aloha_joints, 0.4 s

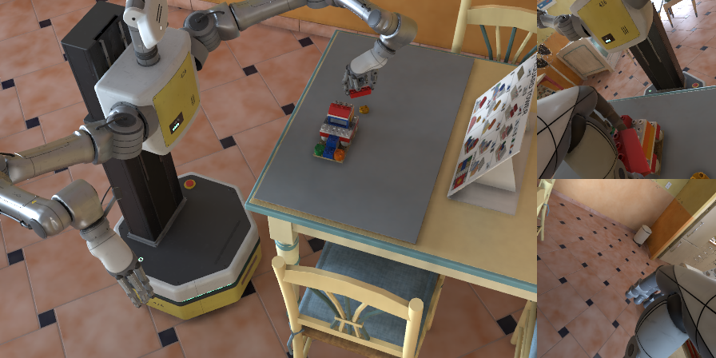R joints 82 134 -70 101 -76 70 -165, 371 -621 284, 0 0 -100, 90 -43 0, 104, tips 9 -10 133, 25 112 135, 7 113 135, -11 113 131. L joints 87 61 -65 81 137 -105 -91, 603 262 163, 0 -1 -100, 77 64 -1, 38, tips 13 -14 134, 15 -87 135, 7 -49 67, -11 -47 60. Torso joints 556. Base. Camera 1070 -1174 1608, -31 55 -78, 91 41 -7
[1.518, 1.073, -1.128, 1.420, 2.383, -1.838, -1.591, 0.36, 0.013, -0.014, 0.134, 0.015, -0.087, 0.135, 0.007, -0.049, 0.067, -0.011, -0.047, 0.060, 1.437, 2.346, -1.221, 1.757, -1.325, 1.227, -2.884, 1.00, 0.009, -0.010, 0.133, 0.025, 0.112, 0.135, 0.007, 0.113, 0.135, -0.011, 0.113, 0.131, 0.556, 0.000, 0.000, 0.000]

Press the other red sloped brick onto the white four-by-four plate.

[1.545, 1.032, -1.132, 1.480, 2.390, -1.955, -1.759, 0.21, 0.021, -0.049, 0.126, 0.019, -0.053, 0.127, 0.007, -0.049, 0.068, -0.011, -0.047, 0.060, 1.437, 2.346, -1.221, 1.757, -1.325, 1.226, -2.884, 1.00, 0.009, -0.010, 0.133, 0.025, 0.112, 0.135, 0.007, 0.113, 0.135, -0.011, 0.113, 0.131, 0.556, 0.000, 0.000, 0.000]
